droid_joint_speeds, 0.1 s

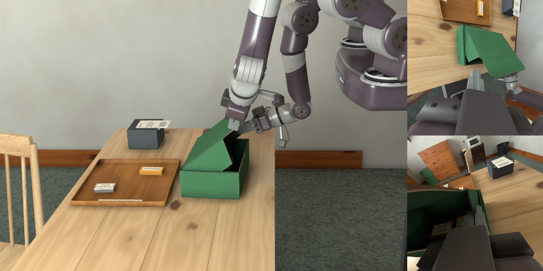R joints -24 42 85 63 26 -77 12, 452 -117 902, 93 -5 -36, -11 -99 -12, 7. L joints 18 53 -18 130 72 38 -98, 438 173 1032, 20 -56 -81, -27 -82 50, 0. Torso joints 834. Base. Camera 373 1487 1520, 10 -93 -36, -99 -9 -5

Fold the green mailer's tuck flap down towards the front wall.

[0.00, 0.42, -0.10, -0.32, 0.00, 0.00, 0.00, 0.93, 0.00, 0.00, 0.04, -0.03, 0.01, 0.00, -0.02, 1.00, 0.082, 0.000, 0.000, 0.00]
